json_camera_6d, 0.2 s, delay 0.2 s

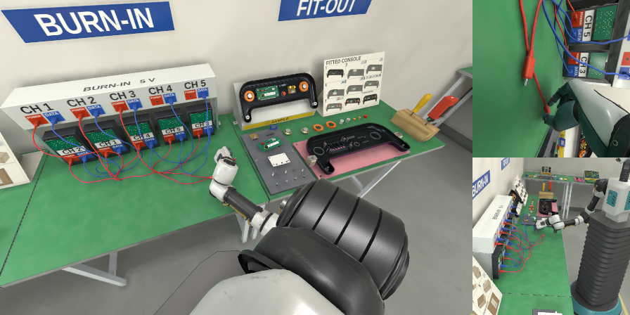R -23 15 869, 49 6 87, -71 -54 44, 8, tips 15 30 124, 15 63 126, 7 44 74, -10 40 66, -21 39 60. Base. Head -49 49. Camera 688, 2 -65 -76
{"arm": {"position": [-0.023, 0.015, 0.869], "rotation": [-0.498, 0.839, 0.219, -0.714, -0.541, 0.444], "gripper": 0.008, "thumb": [0.015, 0.030, 0.124], "index": [0.015, 0.063, 0.126], "middle": [0.007, 0.044, 0.074], "ring": [-0.010, 0.040, 0.066], "little": [-0.021, 0.039, 0.060]}, "base": [0.000, 0.000, 0.000], "head": [-0.851, 0.848]}

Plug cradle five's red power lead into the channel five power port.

{"arm": {"position": [-0.022, 0.017, 0.873], "rotation": [-0.499, 0.839, 0.219, -0.715, -0.541, 0.443], "gripper": 0.000, "thumb": [0.015, 0.037, 0.124], "index": [0.016, 0.053, 0.126], "middle": [0.006, 0.044, 0.074], "ring": [-0.010, 0.040, 0.066], "little": [-0.021, 0.039, 0.060]}, "base": [0.000, 0.000, 0.000], "head": [-0.851, 0.849]}
